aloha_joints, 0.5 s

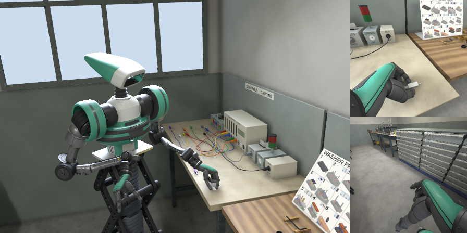R joints -29 18 -36 140 -56 -100 129, 277 -196 91, 60 0 -80, -1 -100 -1, 72, tips 15 -12 123, 15 106 124, 6 43 74, -10 40 66, -22 39 60. L joints -27 18 -5 123 -18 -53 93, 396 259 15, 49 -32 -81, -54 -84 0, 9, tips 16 -29 125, 15 -64 126, 7 -43 74, -10 -40 66, -21 -39 60. Torso joints 362. Base. Camera 1245 -833 850, -68 67 -30, 71 70 -5
[-0.465, 0.314, -0.079, 2.154, -0.308, -0.921, 1.626, 0.10, 0.016, -0.029, 0.125, 0.015, -0.064, 0.126, 0.007, -0.043, 0.074, -0.010, -0.040, 0.066, -0.021, -0.039, 0.060, -0.501, 0.306, -0.627, 2.445, -0.974, -1.743, 2.251, 0.75, 0.015, -0.012, 0.123, 0.015, 0.106, 0.124, 0.006, 0.043, 0.074, -0.010, 0.040, 0.066, -0.022, 0.039, 0.060, 0.362, 0.000, 0.000, 0.000]

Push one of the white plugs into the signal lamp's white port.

[-0.464, 0.314, -0.079, 2.153, -0.309, -0.920, 1.626, 0.00, 0.016, -0.040, 0.123, 0.016, -0.053, 0.124, 0.007, -0.043, 0.074, -0.010, -0.040, 0.066, -0.021, -0.039, 0.059, -0.500, 0.305, -0.627, 2.445, -0.974, -1.744, 2.251, 0.74, 0.015, -0.012, 0.123, 0.016, 0.106, 0.124, 0.006, 0.043, 0.074, -0.010, 0.040, 0.066, -0.021, 0.039, 0.060, 0.362, 0.000, 0.000, 0.000]
